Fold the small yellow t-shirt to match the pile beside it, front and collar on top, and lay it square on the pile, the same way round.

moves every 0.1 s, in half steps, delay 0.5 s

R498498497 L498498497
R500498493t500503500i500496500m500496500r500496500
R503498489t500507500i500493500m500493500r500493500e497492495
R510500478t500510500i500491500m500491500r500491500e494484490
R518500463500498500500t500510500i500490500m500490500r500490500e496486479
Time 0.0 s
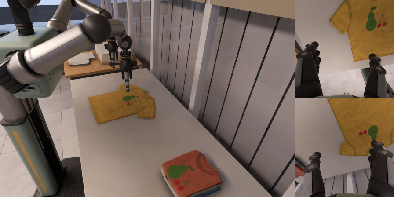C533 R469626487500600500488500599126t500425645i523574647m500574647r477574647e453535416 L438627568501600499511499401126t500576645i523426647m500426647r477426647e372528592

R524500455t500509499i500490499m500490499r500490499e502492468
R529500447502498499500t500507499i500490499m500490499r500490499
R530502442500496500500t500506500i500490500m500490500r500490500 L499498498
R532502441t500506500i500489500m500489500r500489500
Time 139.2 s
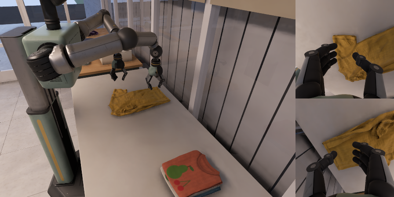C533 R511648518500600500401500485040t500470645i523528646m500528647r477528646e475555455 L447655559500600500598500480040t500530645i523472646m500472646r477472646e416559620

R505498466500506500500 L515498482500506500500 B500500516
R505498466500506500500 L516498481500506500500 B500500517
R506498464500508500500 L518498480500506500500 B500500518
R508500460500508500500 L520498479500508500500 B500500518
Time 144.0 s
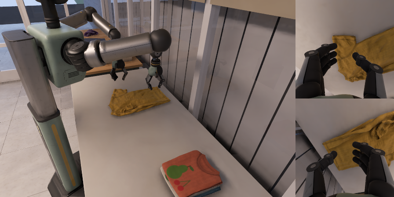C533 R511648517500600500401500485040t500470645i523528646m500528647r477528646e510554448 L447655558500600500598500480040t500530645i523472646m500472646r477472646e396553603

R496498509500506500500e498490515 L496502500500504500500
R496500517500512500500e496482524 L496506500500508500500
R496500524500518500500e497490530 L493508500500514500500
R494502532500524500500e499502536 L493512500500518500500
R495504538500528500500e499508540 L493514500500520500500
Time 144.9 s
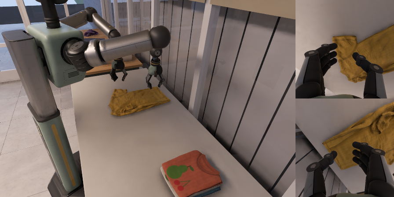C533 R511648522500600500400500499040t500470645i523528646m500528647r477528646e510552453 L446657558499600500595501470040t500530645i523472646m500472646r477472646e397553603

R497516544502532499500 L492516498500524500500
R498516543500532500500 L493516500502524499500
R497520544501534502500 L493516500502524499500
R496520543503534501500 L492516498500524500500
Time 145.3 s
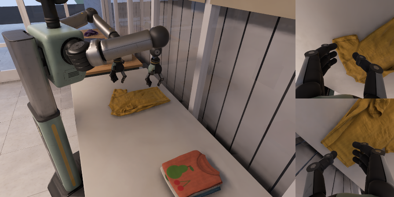C533 R510651532499600500403499523040t500470645i523528646m500528647r477528646e509554463 L445661558499600500589501454040t500530645i523472646m500472646r477472646e398555603

R497522542502532499500 L492516498500524500500
R497522542500532500500 L493516500500524500500
R497524544500532500500 L493516500500524500500
R497524542502532499500 L493516500500524500500
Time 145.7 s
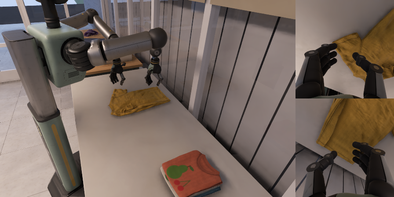C533 R510655542498600501412498547040t500470645i523528646m500528647r477528646e508559472 L444665558499600501579501438040t500530645i523472646m500472646r477472646e398556602

R499528540502534499500 L492516498500524500500
R499534540500532500500 L492516498500522500500
R499538540500530500500 L493514500500522500500
R498538539502530499500 L493514500501522502500
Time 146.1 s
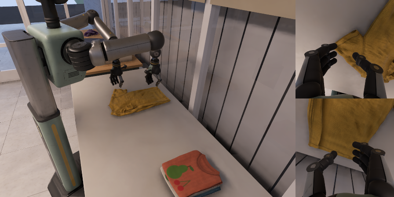C533 R510661551498600501426498567040t500470645i523528646m500528647r477528646e505564481 L443669558499600502566502425040t500530645i523472646m500472646r477472646e399558602

R498532532502526499500 L494512499501520502500
R499526524501520497500 L495510496500516500500
R499516514501514497500 L496506498500510500500
R498510508500508500500 L496502500
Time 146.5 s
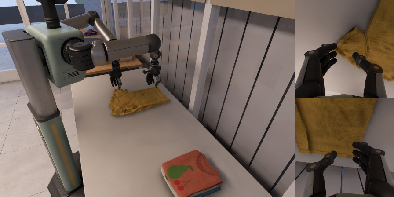C533 R510668561498600502444498583040t500470645i523528646m500528647r477528646e501571491 L442672558499600502552502414040t500530645i523472646m500472646r477472646e400559602

L497500499500502500500
hold
R499498498
hold
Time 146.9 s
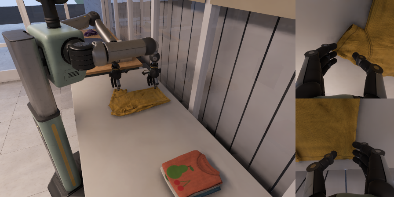C533 R510675567499600502459498591040t500470645i523528646m500528647r477528646e497576497 L441675558499600502541503409040t500530645i523472646m500472646r477472646e401560601

hold
hold
hold
R496498498 L498498501
R496498500
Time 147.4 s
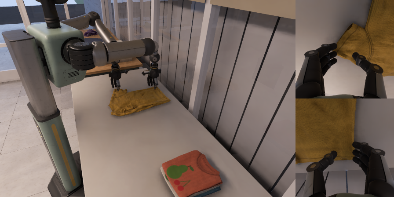C533 R511675568499600502460498591040t500470645i523528646m500528647r477528646e496577498 L441675558499600502540503408040t500530645i523472646m500472646r477472646e401560601

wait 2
R498498497
hold
R499500498t500504500i500497500m500496500r500497500 L497502499t500497500i500503500m500503500r500503500
R500504500i500496500m500495500r500495500 L497506499i500501500m500501500r500501500
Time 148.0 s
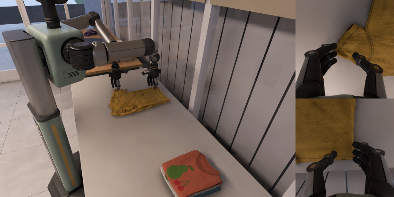C533 R510675568499600502459498591040t500470645i523528646m500528647r477528646e496577499 L441675558499600502540503408040t500530645i523472646m500472646r477472646e401560601

R498510501t500501500i500499500m500499500r500499500 L497508502t500493499i500503500m500503500r500503500
R498510501t500506499i500498500m500497500r500497500 L498508501t500499500i500501500
R498508501t500502500i500498500m500499500 L497510499t500496499i500502500m500502500r500502500
R498508501t500504499m500497499 L497510499t500501500i500501500
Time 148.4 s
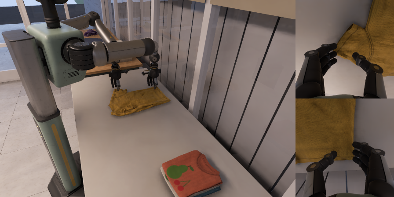C533 R510675568499600502460498591039t500471645i523528646m500527647r477528646e496577499 L441675558499600502540503408039t500529645i523473646m500472646r477472646e401560601

R498508501t500499500m500499500 L497510499
R498508501 L498508501
R500506500m500501500 L498506501
R499502498
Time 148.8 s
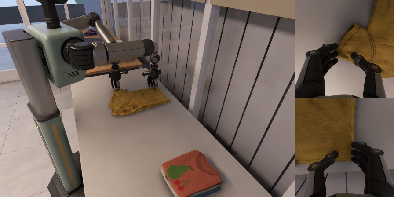C533 R511678568499600502459498591031t500476645i523525646m500524647r477524646e495579500 L441678559499600502540503408033t500525644i523475646m500475646r477475646e401562601

hold
Lr500499500
hold
L499500498
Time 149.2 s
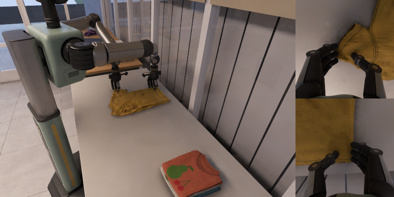C533 R511680569499600502460498591030t500475644i523524646m500523647r477523646e494580501 L440680559499600502540502408033t500526644i523475646m500475646r477475646e401563601

R499502498 L499502498
R499504498
R496504498 L497502499
R496502498 L497502499
R496502498 L497502499
L499504498
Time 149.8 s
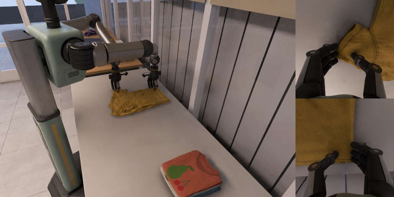C533 R511680569499600502460498591031t500475644i523524646m500524646r477523646e494580501 L441680559499600502540502408033t500526644i523475646m500475646r477475646e401564601

R498504497
Rt500500501 L497502499t500501501
hold
Rt500499501 Lt500502501
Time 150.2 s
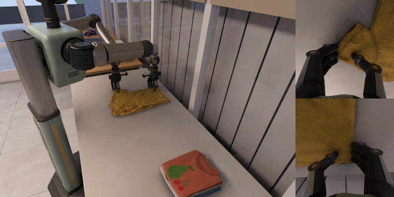C533 R511681569499600502460498591031t500475644i523524646m500524646r477523646e494581501 L440681559499600502540502408033t500526644i523475646m500475646r477475646e401564601

R497504499
hold
hold
R498504497 L499504498t500501500
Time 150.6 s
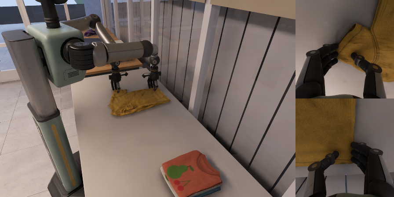C533 R511681569499600502460498591031t500476645i523524646m500524646r477523646e494581501 L440681559499600502540502408033t500526645i523475646m500475646r477475646e401564601

Rt500505499i500498500m500498500r500498500 L501504497t500496499i500502500m500502500r500502500
R499502494t500510497i500495499m500495499r500495499 L500502496t500491498i500505499m500505499r500505499
R500502493t500513496i500494498m500493498r500493498 L500502496t500488497i500506499m500506499r500506499
R501502494t500511497i500494499 L500502493t500489497i500506499m500506499r500506499
R499502494i500495499m500495499r500495499 L500502493t500492498i500505499m500505499r500505499
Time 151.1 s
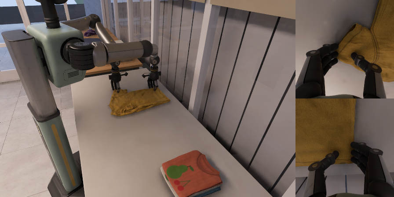C533 R511681569499600502460498591031t500475645i523524646m500524646r477523646e493581501 L440681559499600502540502408032t500526644i523475646m500475646r477475646e401564601

R499500494t500505499i500496500m500496500r500496500 Lt500494498i500505499m500505499r500505499
R500502493t500504499i500497500m500496500r500496500 L499502494t500495499i500504499m500505499r500504499
R501502494t500504499i500497500r500497500 L500502493i500504500m500504500r500504500
R500502493i500497500m500497500r500497500 L501502494t500497500m500503500
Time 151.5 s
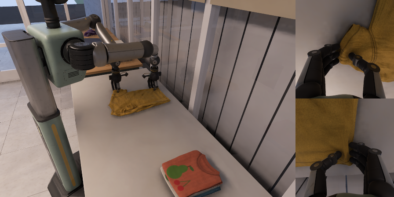C533 R511681568499600502459498591014t500486642i523518645m500518645r477517645e494581500 L441681558499600502540502408017t500516642i523481646m500480645r477480646e402565601

R500502493t500503500i500497500m500497500r500497500 L501502494t500497500i500503500m500503501r500503500
R500504493m500497500 L501502494t500497500i500503500r500503500
R500504493t500503500i500497500m500497500r500498500 L501502494t500497499m500503500
R502504492t500503499m500496500r500498500 L503504493t500496499i500503499m500503500r500503499
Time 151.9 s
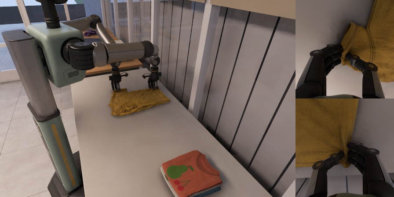C533 R511681568499600502460497591006t500491641i523514645m500514645r477513644e495581499 L441682557499600502540503408006t500510641i523486645m500486644r477485645e403565600

R502504492t500504499i500497500r500498500 L502504492m500504500
R502504492m500495499r500498500 L502502492
R502504492t500504499r500498500 Li500502500r500502500
R502504492i500498500r500498500 L501504494t500496499
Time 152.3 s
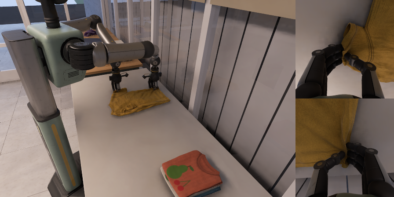C533 R512681567499600503459497591003t500492641i523511645m500513645r477510644e496581499 L441681556499600502540503408002t500508641i523489645m500488644r477488645e403565599

R502504492t500504499m500494499r500498500 L500504493
Ri500497500 L501502494m500505499r500501500
Rt500505498r500498500 Lt500496499i500502500r500501500
Ri500497499m500493499
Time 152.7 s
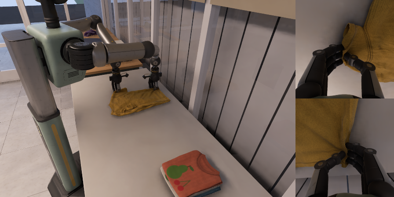C533 R512681566499600503459497591002t500493641i523509645m500513645r477509644e496581498 L442681555499600503540503408001t500507641i523491644m500488645r477490644e404565599

R500504496 Lt500495498m500506499r500501500
Rt500506498r500498499 Lr500502500
R500504496m500493498 Li500502500
hold
Ri500498499 Lt500495498m500507499
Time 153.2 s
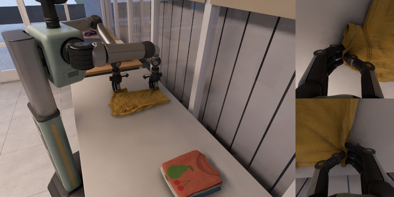C533 R512681565499600503460497591001t500494642i523508645m500512646r477507645e497581497 L442681555499600502540503408001t500506642i523493645m500488645r477492644e405565599

Rm500492498
Li500501499r500501500
Lt500494498
Rr500498500
Rt500506497 Li500501500
Lt500494497m500508498r500501500
Ri500498500
hold
hold
Rt500507497i500498499
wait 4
L501502497499500498500
R498502497 L500498496
L501494494r500501499
L503488493t500493497i500501500
R500500496499502498500m500491498 L504482491
R500498496496502498500 L503480486497500499500
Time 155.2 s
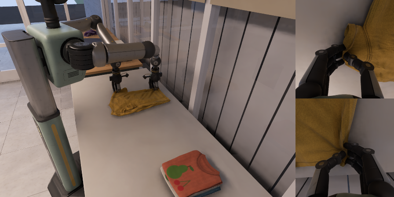C533 R512681565499600503460497591001t500494642i523506645m500513646r477505644e497581497 L442681555499600503540503408001t500506642i523495644m500488646r477494645e404565599

R500496496 L504478483496500498500i500501499
R498496497497500499500i500498500m500491497r500499500 L508478479m500509497r500501500
R499494494496500498500 L511478472497500499500
R499492494496500498500 L513480468496500498500
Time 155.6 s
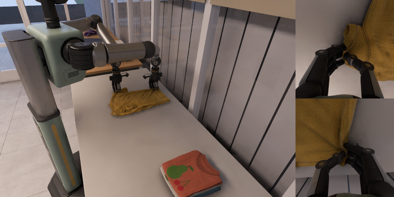C533 R512681565499600502460497591001t500494642i523506645m500513646r477505644e497580497 L443679554499600502540502408000t500506642i523495645m500488646r477495644e405564598

R500492496496500498500t500507497i500498499r500499500 L512482467495500496500
R500494496496500498500 L513484464493500497500
R500494496496500498500 L515484463494500499500
R500494496494500499500m500490497 L517486459494500499500
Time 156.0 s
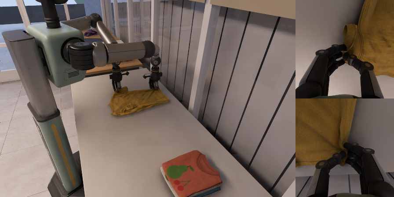C533 R513680565500600500460500592000t500494642i523506645m500513647r477504644e496580498 L444675550500600500540500408000t500505642i523496644m500488647r477495644e405562597

R499494494494500499500 L517490459493500497500
R499494494495500496500 L516492457493500497500
R500494496495500496500i500498500r500499500 L514494458495500496500
R500494496496500498500 L517496459495500496500
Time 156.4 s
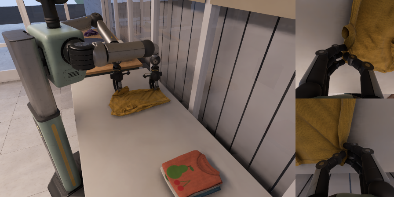C533 R513679564501600497460503592000t500495642i523505644m500513647r477504645e495579500 L448671542502600496540495409000t500505642i523496644m500488647r477496644e408561595

R500494496496500498500r500499499 L516500462493500497500
R499496494494500499500t500508496r500499499 L515502463493500497500
R499498494494500499500 L511502465495500496500
R499498494496500498500t500508497e488492515 L512506469496500498500
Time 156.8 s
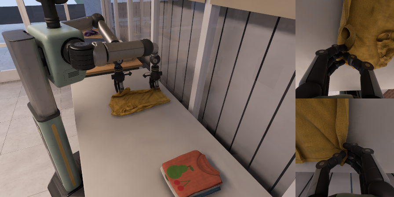C533 R513678563503600493460507592000t500495643i523505644m500513648r477503645e493579502 L452669533504600492540491409000t500505642i523496644m500488647r477496644e411562592

R498498497496500498500 L511508472496500498500
R498498497m500489496 L509510476496500498500
R498500497r500499500 L506512482
R498500497499500498500t500508496i500499499 L503514486497500499500
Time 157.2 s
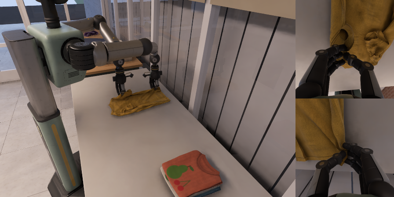C533 R514678562504599490461511591000t500495642i523503645m500513648r477502644e491579504 L455669525506599487540486409000t500505642i523496644m500488647r477496644e414565588

L503512489
L501510494
R498500497i500499500 L499508498
L497506499
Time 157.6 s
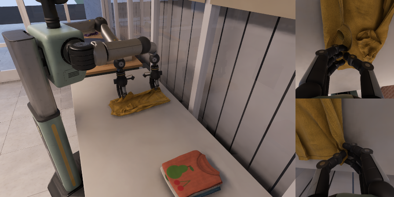C533 R514678562505599488461513591000t500495643i523503645m500513648r477502644e490577506 L458672519507599485540483410000t500505642i523496644m500488647r477496644e416568585

L497504499
hold
hold
hold
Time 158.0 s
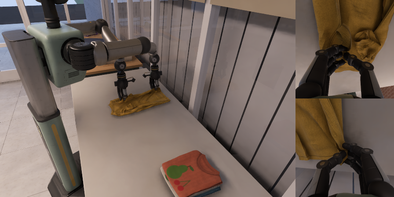C533 R514678562506599487461514591000t500495643i523503644m500513648r477502644e490577506 L459674517507598484540482410000t500505642i523496644m500488647r477496644e417570584

R498498497 L499498494
R499498494 L501498490
R500496493 L503498489
R500496493 L502498487
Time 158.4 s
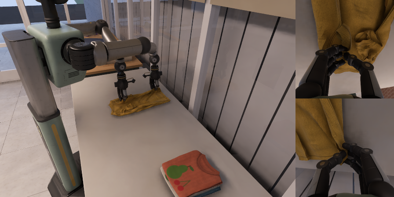C533 R514678561506599487461514591000t500495643i523503644m500513648r477502644e490577506 L459675517507598484540482410000t500505642i523496644m500488647r477496644e417570584

R500498493 L502500487
R499498494 L503500489
R499498494 L503498489
R500496493 L503498489
R500496493 L502498487i500501500
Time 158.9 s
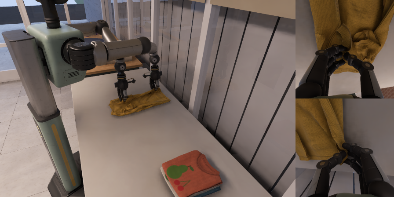C533 R515678561506599487461514591000t500495643i523503644m500513648r477502644e491577505 L459675515507598484540482410000t500505642i523496644m500488647r477496644e418570583

R499498494 L501498490
L500498493
hold
hold
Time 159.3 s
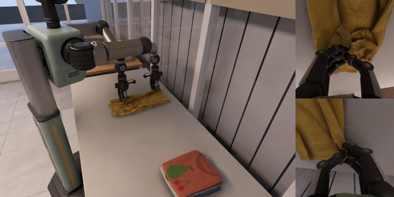C533 R515678559506599487461514591000t500495643i523503644m500513648r477502644e492577503 L460675513507598484540482410000t500505642i523496644m500488647r477496644e420571581

hold
hold
R498498497t500505497i500501500m500490496r500502500 L499498498t500496498i500499501m500507498r500498501
R499496494t500494500i500510502m500499498r500511502 L500498496t500506501i500490502m500499499r500490502
